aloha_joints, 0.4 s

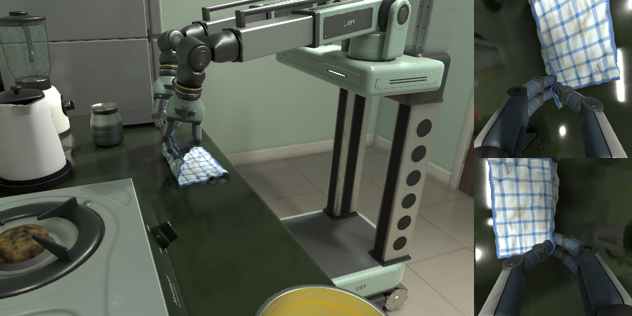R joints -22 84 221 16 -67 11, 685 149 84, 17 34 -92, 97 8 21, 0, tips 0 -7 147, 12 4 148, -12 4 148. L joints 16 84 205 12 -79 -36, 685 299 82, 15 -17 -97, -93 30 -19, 0, tips 0 7 147, 12 -4 148, -12 -5 148. Torso joints 692. Camera 861 1181 462, -32 -86 -41, -94 35 0
[0.275, 1.474, 0.205, 0.207, -1.378, -0.630, 0.00, 0.000, 0.007, 0.147, 0.012, -0.004, 0.148, -0.012, -0.005, 0.148, -0.379, 1.459, 0.221, 0.278, -1.172, 0.194, 0.00, 0.000, -0.007, 0.147, 0.012, 0.004, 0.148, -0.012, 0.004, 0.148, 0.692]

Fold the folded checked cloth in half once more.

[0.299, 1.476, 0.165, 0.235, -1.337, -0.668, 0.00, 0.000, -0.008, 0.139, 0.012, 0.007, 0.143, -0.012, 0.007, 0.142, -0.400, 1.466, 0.189, 0.264, -1.151, 0.204, 0.00, 0.000, 0.006, 0.140, 0.012, -0.008, 0.143, -0.012, -0.007, 0.142, 0.692]
